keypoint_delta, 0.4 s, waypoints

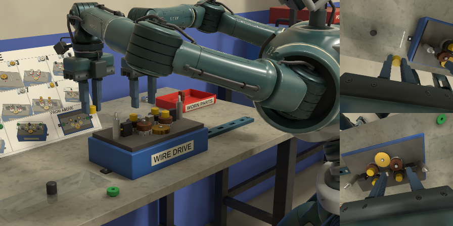R -68 343 1221, 0 100 0, -70 0 -71, 47. L -183 320 1089, 0 100 -1, 70 0 71, 21. Base. Camera 514, 0 29 96, 100 0 0

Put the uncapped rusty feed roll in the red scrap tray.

R501562500 L500500500492500492508500509 B500500500
